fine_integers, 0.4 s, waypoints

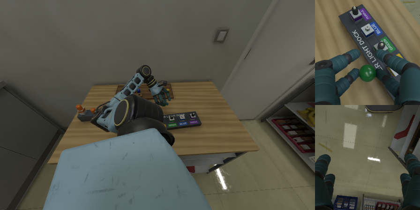R 411 -181 273, 0 0 -100, 0 100 0, 112, tips 19 -66 131, 19 66 131, -19 66 131, -19 -66 131. L 249 510 145, 48 -41 -77, -65 -76 0, 22, tips 19 19 131, 19 -19 131, -19 -20 131, -19 20 131. Base. Head 74 47. Camera 73 78 618, 18 65 -73, 96 -27 0
41136,-18113,27334,-4,-31394,27,11170,1858,-6584,13116,1857,6568,13122,-1857,6568,13122,-1857,-6568,13122,24853,51005,14473,25825,-9577,9270,2240,1857,1943,13106,1857,-1918,13090,-1857,-2023,13115,-1857,2022,13104,0,0,0,12949,8245

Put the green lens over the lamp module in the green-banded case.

41149,-18126,27334,-2,-31403,6,11170,1858,-6583,13117,1857,6567,13123,-1857,6567,13123,-1857,-6567,13123,27839,43323,12474,24325,-11768,8852,2220,1857,1893,13104,1857,-1950,13099,-1857,-1593,12991,-1857,1571,12993,-3,-1,-3,12924,8244
